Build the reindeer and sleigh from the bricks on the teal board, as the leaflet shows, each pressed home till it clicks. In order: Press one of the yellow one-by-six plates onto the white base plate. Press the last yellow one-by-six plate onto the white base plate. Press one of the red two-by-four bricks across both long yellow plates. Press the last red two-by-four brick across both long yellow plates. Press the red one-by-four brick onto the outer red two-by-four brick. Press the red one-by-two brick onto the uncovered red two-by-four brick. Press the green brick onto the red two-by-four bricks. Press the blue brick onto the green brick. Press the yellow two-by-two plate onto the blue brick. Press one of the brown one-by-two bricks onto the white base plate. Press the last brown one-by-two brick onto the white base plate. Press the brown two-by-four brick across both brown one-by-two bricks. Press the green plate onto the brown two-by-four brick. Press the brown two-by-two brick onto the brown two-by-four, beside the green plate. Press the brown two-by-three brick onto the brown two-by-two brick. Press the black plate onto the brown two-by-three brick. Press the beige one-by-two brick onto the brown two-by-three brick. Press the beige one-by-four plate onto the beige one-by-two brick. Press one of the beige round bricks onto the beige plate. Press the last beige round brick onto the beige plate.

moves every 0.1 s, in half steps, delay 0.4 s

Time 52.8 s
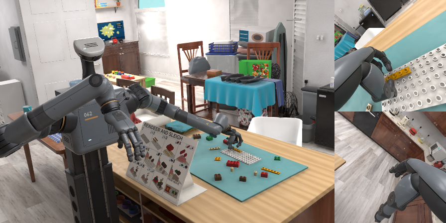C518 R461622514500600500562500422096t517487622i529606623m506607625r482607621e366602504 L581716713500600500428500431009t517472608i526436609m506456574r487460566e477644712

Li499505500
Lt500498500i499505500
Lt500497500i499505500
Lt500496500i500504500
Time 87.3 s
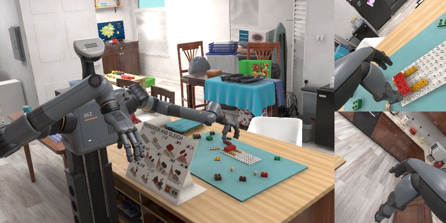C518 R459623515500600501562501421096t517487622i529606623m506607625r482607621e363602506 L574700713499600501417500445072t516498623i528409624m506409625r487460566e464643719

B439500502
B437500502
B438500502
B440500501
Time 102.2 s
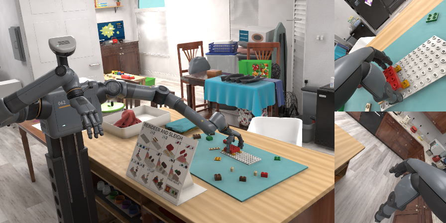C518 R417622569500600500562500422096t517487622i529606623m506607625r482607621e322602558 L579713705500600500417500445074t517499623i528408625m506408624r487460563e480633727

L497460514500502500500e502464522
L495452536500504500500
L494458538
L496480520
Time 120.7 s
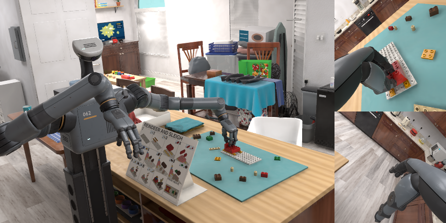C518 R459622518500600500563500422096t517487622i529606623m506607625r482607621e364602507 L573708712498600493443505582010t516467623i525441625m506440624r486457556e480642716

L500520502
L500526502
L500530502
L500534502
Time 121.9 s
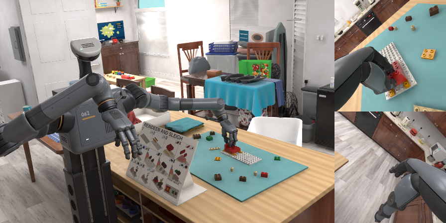C518 R458622518500600501563500422096t517487622i529606623m506607625r482607621e364602507 L573708712500600492443506582009t516467623i525441625m506441623r486457556e480643715

L500508500
hold
hold
L500502500498502504500
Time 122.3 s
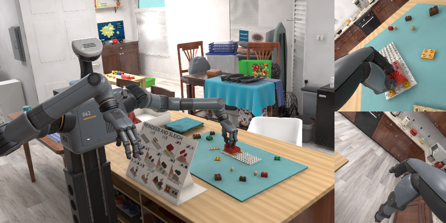C518 R459622518500600500563500422096t517487622i529606623m506607625r482607621e364602507 L573708712499600493443505582010t516467623i525441625m506440623r486457556e480642716

L502498500495502506500
L504496498
hold
L500500498
L500502500
L500504500
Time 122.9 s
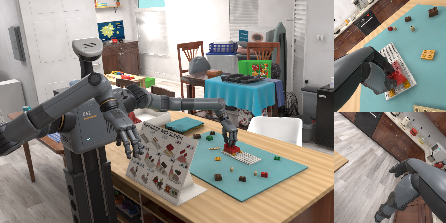C518 R460622518500600500563500422096t517487622i529606623m506607625r482607621e364602507 L574708712496600491443505582010t516467623i525441625m506440623r486457556e482642715

L500508500
L500512500
L500516500
L500520502
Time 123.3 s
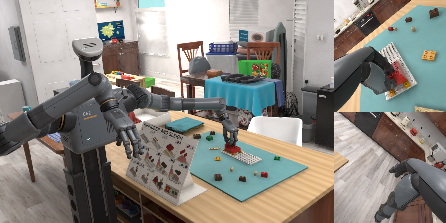C518 R459622518500600500563500422096t517487622i529606623m506607625r482607621e364602507 L574708712496600491443506582010t516467623i525441625m506440623r486457556e482642715

L500526502
L500532502
L500536502
hold
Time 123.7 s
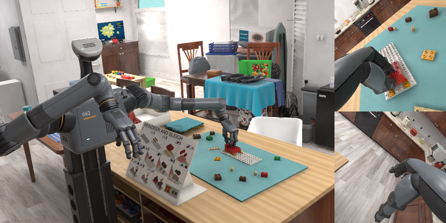C518 R459622518500600501563500422096t517487622i529606623m506607625r482607621e364602507 L574708712497600491443506582009t516467623i525441625m506440623r486457556e482643714

hold
R512500503 L500530502
L500522502
L500516502
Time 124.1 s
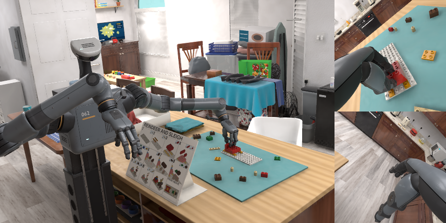C518 R458622518501600501563500422096t517487622i529606623m506607625r482607621e365602507 L574708712498600490443507582009t516467623i525442625m506441623r486457556e483643714

L500510502
L500510502
L500510502500500502500
hold
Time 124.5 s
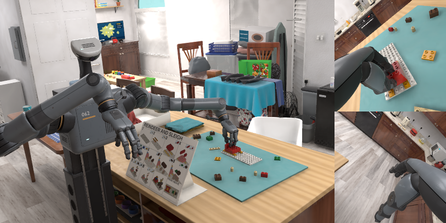C518 R459622518500600501563500422096t517487622i529606623m506607625r482607621e364602507 L574708712497599490443506582009t516467623i525441625m506441623r486457556e482643714

hold
L500502500
L500496500e497490506
L502496498
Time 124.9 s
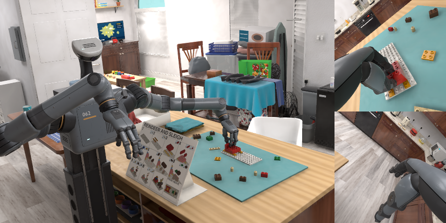C518 R459622518500600501563500422096t517487622i529606623m506607625r482607621e364602507 L574708712497599490443506582010t516467623i525441625m506440623r486457556e482643714

L502496496
L502498496
L500500498
L500504500
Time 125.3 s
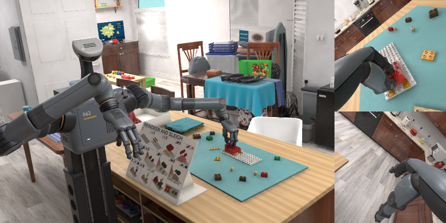C518 R460622518500600500563500422096t517487622i529606623m506607625r482607621e364602507 L574708712496599491443506582010t516467623i525441625m506440623r486457556e482642715

L500508500
L500510500
L500514500
L500520500
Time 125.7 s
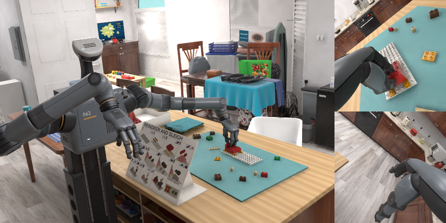C518 R459622518500600500563500422096t517487622i529606623m506607625r482607621e364602507 L574708711496599490443506582010t516467623i525441625m506440623r486457556e482642715

L500524502
L500530502
L500534502
hold
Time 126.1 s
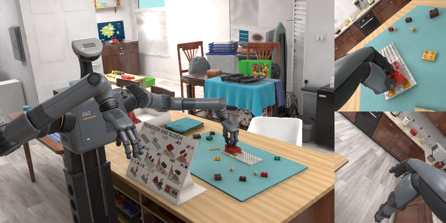C518 R459622518500600501563500422096t517487622i529606623m506607625r482607621e364602507 L574708711497599490443506582010t516467623i525441625m506441623r486457556e483642714

hold
L500528502
L500522502
L500514502
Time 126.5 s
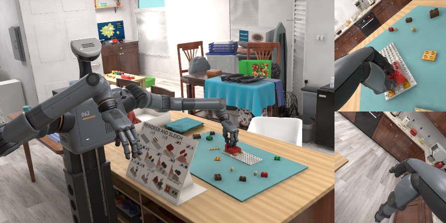C518 R458622518501600501563500422096t517487622i529606623m506607625r482607621e364602507 L574708711498599490443507582009t516467623i525442625m506441623r486457556e483643714

L500510502
L500508502
hold
hold
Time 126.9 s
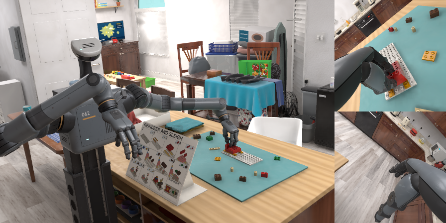C518 R458622518500600501563500422096t517487622i529606623m506607625r482607621e364602507 L574708711497599490443507582009t516467623i525441625m506441623r486457556e483642714

L500502500
L502498500
L502496498
L502496496500502500500
L500500496
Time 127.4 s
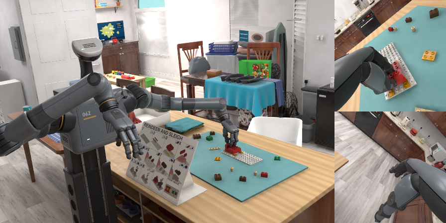C518 R459622518500600500563500422096t517487622i529606623m506607625r482607621e364602507 L574708711496599491443506582010t516467623i525441625m506440623r486457556e483642715

L500502498
L500504500
L500506500
L500510500
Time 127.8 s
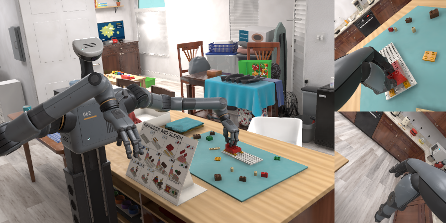C518 R459622518500600500563500422096t517487622i529606623m506607625r482607621e364602507 L575708711496599491444506583010t516467623i525441625m506440623r486457556e483642715

L500514500
L500520502
L500526502
L500530502
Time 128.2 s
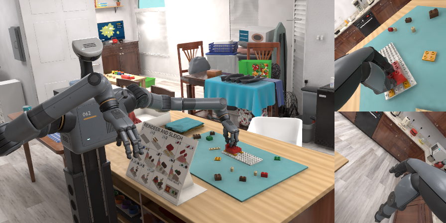C518 R459622518500600500563500422096t517487622i529606623m506607625r482607621e364602507 L575708711496599491444506583010t516467623i525441625m506440623r486457556e483642714

L500536502
hold
hold
L500530502
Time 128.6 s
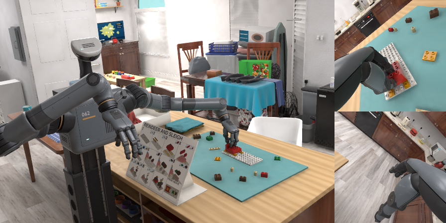C518 R458622518501600501563500422096t517487622i529606623m506607625r482607621e364602507 L575708711498599490444507582009t516467623i525442625m506441623r486457556e484643714

L500522502
L500516502
L500510502
hold
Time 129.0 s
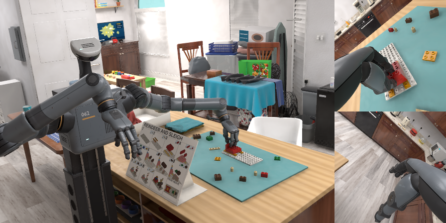C518 R458622518501600501563500422096t517487622i529606623m506607625r482607621e364602507 L575708711498599490444507582009t516467623i525442625m506441623r486457556e484643714

hold
hold
L500502500
L502496500
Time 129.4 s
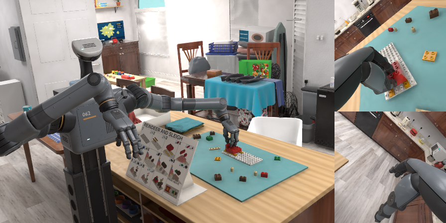C518 R459622518500600500563500422096t517487622i529606623m506607625r482607621e364602507 L575708711497599490444506583010t516467623i525441625m506441623r486457556e483643714

L502496498
L502496496
hold
L500500498
L500504500
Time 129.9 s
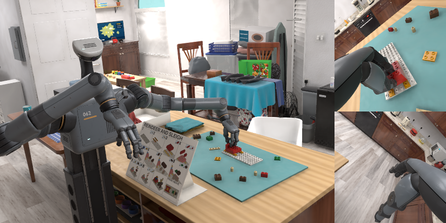C518 R460622518500600500563500422096t517487622i529606623m506607625r482607621e364602507 L575708711496599491444506583010t516467623i525441625m506441623r486457556e483642714

L500508500
L500510502
L500514502
L500518502
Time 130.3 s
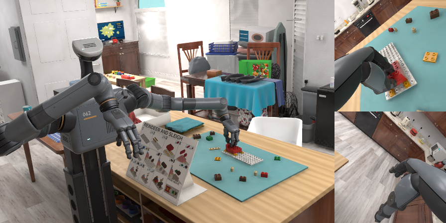C518 R459622518500600500563500422096t517487622i529606623m506607625r482607621e364602507 L575708710496599491444506583010t516467623i525441625m506440623r486457556e483642714

L500524502
L500530502
L498534502
L498534504
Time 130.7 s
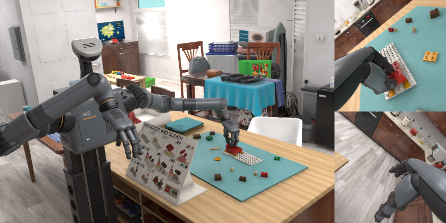C518 R459622518500600501563500422096t517487622i529606623m506607625r482607621e364602507 L575708710497599490444506583010t516467623i525441625m506441623r486457556e484643714

hold
L500528504
L500520504
L500514504e498494504
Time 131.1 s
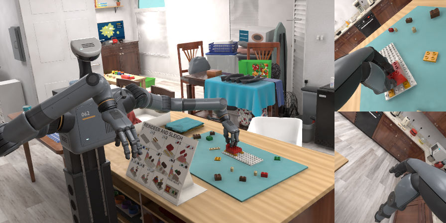C518 R458622518501600501563500422096t517487622i529606623m506607625r482607621e364602507 L575708710498599490444507583009t516467623i525442625m506441623r486457556e484643713

L500508502
hold
L500508502
hold
hold
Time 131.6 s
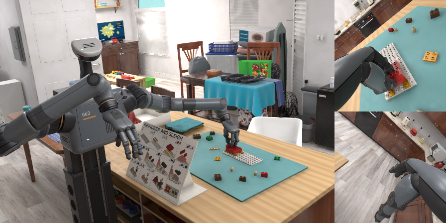C518 R459622518500600501563500422096t517487622i529606623m506607625r482607621e364602507 L575708710497599490444506583010t516467623i525441625m506441623r486457556e484642714

L500502500
L500498500
L502496498
L502496496500502500500
L502498496
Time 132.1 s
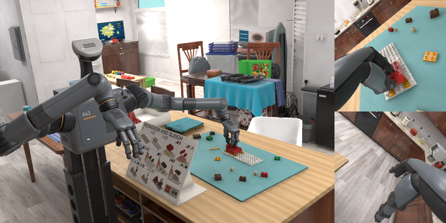C518 R459622518500600500563500422096t517487622i529606623m506607625r482607621e364602507 L575708710496599491444506583010t516467623i525441625m506441623r486457556e484642714

L500502498
L500504500
L500508502
L500510502
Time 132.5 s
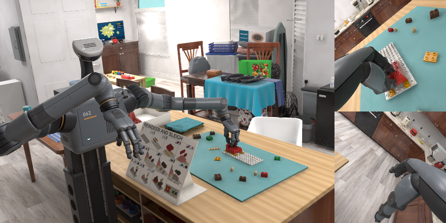C518 R459622518500600500563500422096t517487622i529606623m506607625r482607621e364602507 L576708710496599491445506583010t516467623i525441625m506441623r486457556e484642714

L498516500
L500520500
L500526502
L498530502
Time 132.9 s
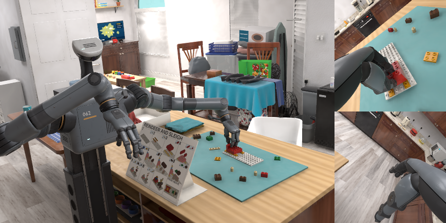C518 R459622518500600501563500422096t517487622i529606623m506607625r482607621e364602507 L576708710497599491445506583010t516467623i525441625m506441623r486457556e484642714

L498536502
hold
hold
L498530504
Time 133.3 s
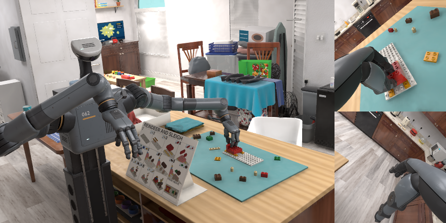C518 R458622518501600501563500422096t517487622i529606623m506607625r482607621e364602507 L576708710498600490445507583010t516467623i525442625m506441623r486457556e485643713

L500522502
L500516502
L498510502
hold
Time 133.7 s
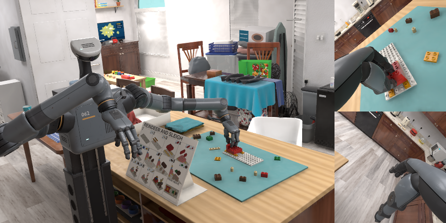C518 R458622518501600501563500422096t517487622i529606623m506607625r482607621e364602507 L576708710498599490445507583009t516467623i525442625m506441623r486457556e485643713

hold
hold
L500502500
L500496500
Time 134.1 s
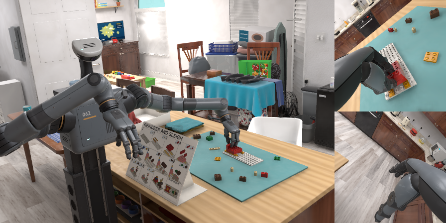C518 R459622518500600500563500422096t517487622i529606623m506607625r482607621e364602507 L576708710497599491445506583010t516467623i525441625m506441623r486457556e484642714

L502494498
L504496496
L502498496
L500500498
L500504500
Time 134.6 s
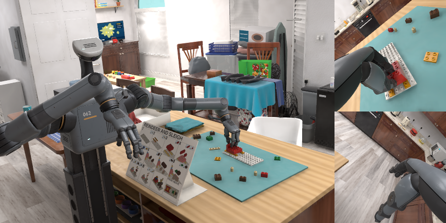C518 R460622518500600500563500422096t517487622i529606623m506607625r482607621e364602507 L576708710496599491445506583010t516467623i525441625m506441623r486457556e484642714

L500508500
L500510500
L498514500
L498518500
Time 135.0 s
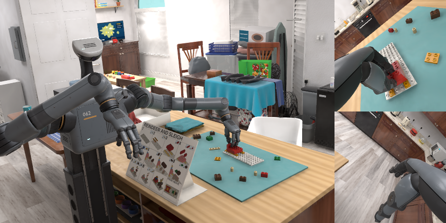C518 R459622518500600500563500422096t517487622i529606623m506607625r482607621e364602507 L576708709496599491445506583010t516467623i525441625m506441623r486457556e485642714

L500524500
L500530502
L498534502
hold
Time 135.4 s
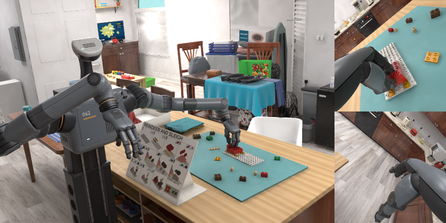C518 R459622518500600501563500422096t517487622i529606623m506607625r482607621e364602507 L576708709497600491445506583010t516467623i525441625m506441623r486457556e485643713

L500534502
L500528502
R510500503 L500520502
L500514500
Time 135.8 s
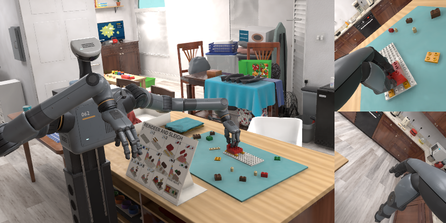C518 R458622518501600501563500422096t517487622i529606623m506607625r482607621e364602507 L576708709498599490445507583010t516467623i524442625m506441623r486457556e485643713

L498508502
hold
hold
R502500500 L500508500
hold
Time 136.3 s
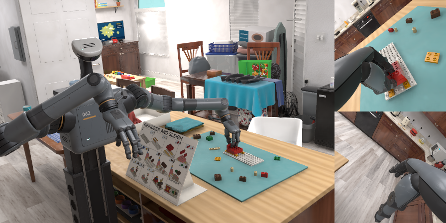C518 R459622518500600500563500422096t517487622i529606623m506607625r482607621e364602507 L576708709497599490445506583010t516467623i525441625m506441623r486457556e485643713

L500506500
L500502500
L500498498
L502496498
L504496496
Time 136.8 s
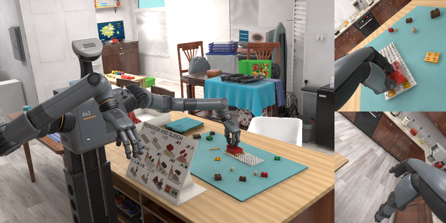C518 R459622518500600500563500422096t517487622i529606623m506607625r482607621e364602507 L576708709496599491445506583010t516467623i525441625m506441623r486457556e485643713

L502498496
L500502498
L500504500
L500506500
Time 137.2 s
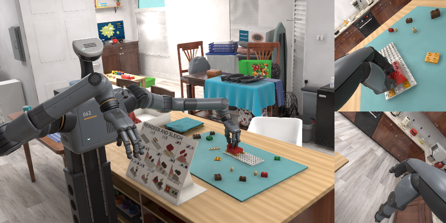C518 R459622518500600500563500422096t517487622i529606623m506607625r482607621e364602507 L577708709496599491445506583010t516467623i525441625m506441623r486457556e485642713

L500510500
L500514500
L500520500
L500526502e504502496
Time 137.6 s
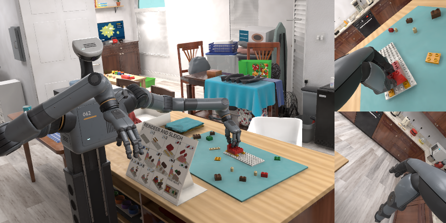C518 R459622518500600500563500422096t517487622i529606623m506607625r482607621e364602507 L577708709496599491445506583010t516467623i525441625m506441623r486457556e485643713

L500530502
L498536502
hold
hold
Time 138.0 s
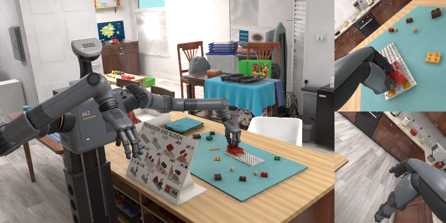C518 R459622518500600501563500422096t517487622i529606623m506607625r482607621e364602507 L577708709497599490445506583010t516467623i524442625m506441623r486457556e486643712

L500530502
L500522502
L500516502
L500510502
hold
